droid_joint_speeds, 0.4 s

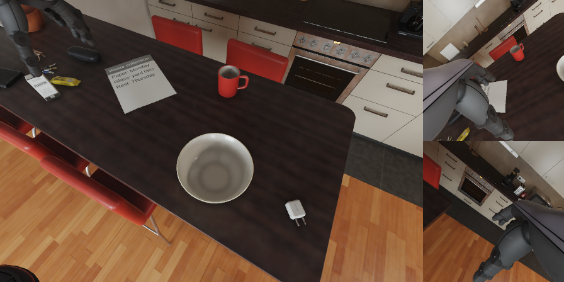R joints 83 30 65 -157 114 167, 619 -401 334, 0 0 -100, 100 0 0, 96, tips 15 -12 123, 26 105 124, 5 106 125, -16 106 122, -40 102 103. L joints 34 119 126 112 -71 33, 368 427 341, 0 0 -100, -100 0 0, 96, tips 15 9 124, 26 -102 126, 5 -102 125, -16 -102 122, -39 -99 105. Torso joints 661. Base. Camera 220 34 550, 47 26 -84, 49 -87 0

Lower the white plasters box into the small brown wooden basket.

[0.00, 0.00, 0.00, 0.00, 0.00, 0.00, 0.00, 0.000, 0.000, 0.000, 0.000, 0.000, 0.000, 0.000, 0.000, 0.000, 0.000, 0.000, 0.000, 0.000, 0.000, 0.000, -0.15, 0.23, -0.44, 0.07, -0.05, -0.07, 0.34, 0.001, -0.034, 0.001, -0.003, 0.035, 0.001, 0.000, 0.036, 0.000, 0.002, 0.035, 0.000, 0.004, 0.020, 0.006, 0.000, 0.000, 0.000, 0.000]
